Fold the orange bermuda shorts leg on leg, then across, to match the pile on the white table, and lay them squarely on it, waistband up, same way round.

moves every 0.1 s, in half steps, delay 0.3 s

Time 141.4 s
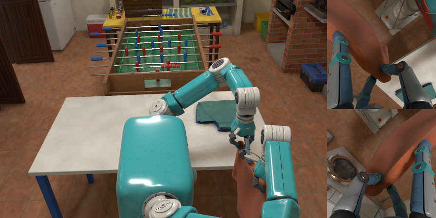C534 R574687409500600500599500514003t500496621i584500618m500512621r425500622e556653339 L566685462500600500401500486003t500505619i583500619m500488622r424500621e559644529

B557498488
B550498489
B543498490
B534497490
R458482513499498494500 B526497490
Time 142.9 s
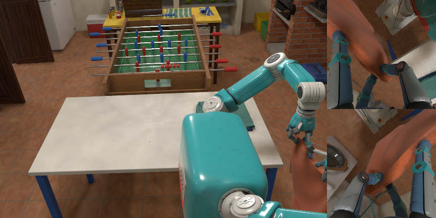C534 R625686412501600500599499515003t500496621i584500618m500512622r425500622e606651341 L617684465501600500401501485003t500505619i584500618m500488622r424500621e608642533

L495498505 B506503578
B506508564
B505509562
B505506565
R495494493 B504509569
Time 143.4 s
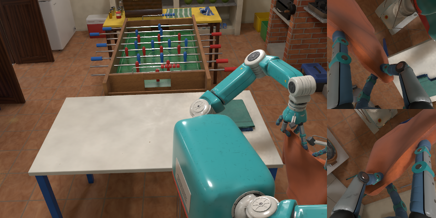C534 R630685427502600501594498535003t500496621i584500618m500512622r425500622e631651358 L611683477502600501406502465003t500505619i584500618m500488622r424500621e593643546

B504512568
L503498505500498500500 B505515576
L501498504 B507516584
Lt500475478 B508518587
R485490494 B509523573
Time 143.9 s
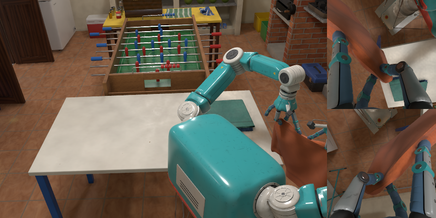C534 R641687454500600501582500557003t500496621i584500618m500512622r425500622e656652386 L610685497500600500418500443003t500505619i584500618m500488622r424500621e572645557

B509528560
B508531560
R497496498 B508535559
B506536563
B504537570
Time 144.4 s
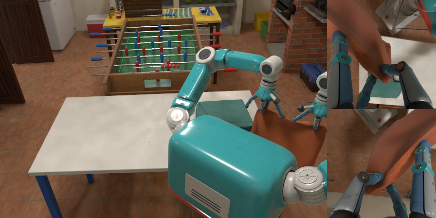C534 R641687487500600500557500582003t500496621i584500618m500512621r425500622e678652428 L597685518500600500443500418003t500504619i584500618m500488623r424500621e540644560

B502539578
R490492482 B500541593
B498543600
R484498506499498498500 L484500506 B498544589
B499547573
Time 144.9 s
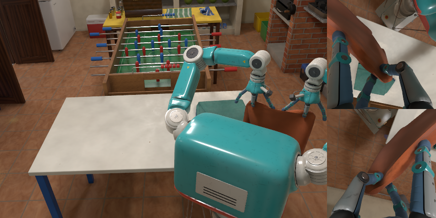C534 R638687508500600501541500591003t500496621i584500618m500512621r425500622e685651455 L589685530500600501460501409003t500504619i584500618m500488623r424500621e524643560

B503548566
R493500504 B506548542
Rm500461460 B503549518
R501500497 L500500500 B501549509
L502492475 B499549508
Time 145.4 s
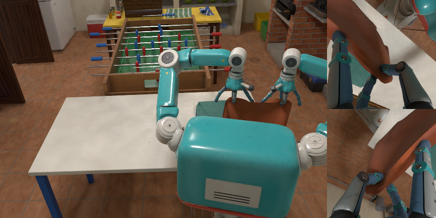C534 R620686532500600501511499599003t500496621i584500618m500512621r425500622e681650498 L567684538500600501489501401002t500504619i584500618m500488623r424500621e495642550

B497549507
L497500499 B496549507
hold
hold
hold
